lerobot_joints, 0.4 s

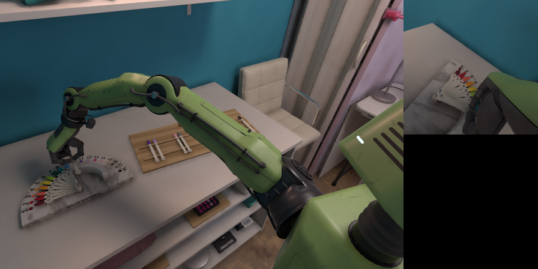R joints -54 131 48 51 118, 569 -552 89, -11 -4 -99, 96 26 -12, 0, tips 18 35 106, 19 55 108, 7 44 71, -10 41 63. Torso joints 559. Base. Camera 348 73 659, -26 -73 -64, -95 30 4
{"j1.pos": -54.3, "j2.pos": 131.2, "j3.pos": 48.1, "j4.pos": 51.1, "j5.pos": 118.2, "grip.pos": 0, "thumb_x.pos": 17.8, "thumb_y.pos": 34.8, "thumb_z.pos": 106.4, "index_x.pos": 18.7, "index_y.pos": 55.2, "index_z.pos": 107.9, "middle_x.pos": 6.6, "middle_y.pos": 43.5, "middle_z.pos": 70.6, "ring_x.pos": -9.9, "ring_y.pos": 41.2, "ring_z.pos": 62.8, "t1.pos": 559.0, "forward.pos": 0.0, "left.pos": 0.0, "turn_left.pos": 0.0}

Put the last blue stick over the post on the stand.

{"j1.pos": -55.2, "j2.pos": 132.8, "j3.pos": 50.0, "j4.pos": 48.0, "j5.pos": 121.1, "grip.pos": 0, "thumb_x.pos": 18.1, "thumb_y.pos": 36.2, "thumb_z.pos": 105.8, "index_x.pos": 19.4, "index_y.pos": 54.5, "index_z.pos": 107.5, "middle_x.pos": 6.5, "middle_y.pos": 43.6, "middle_z.pos": 70.5, "ring_x.pos": -9.9, "ring_y.pos": 41.2, "ring_z.pos": 62.7, "t1.pos": 559.0, "forward.pos": 0.0, "left.pos": 0.0, "turn_left.pos": 0.0}
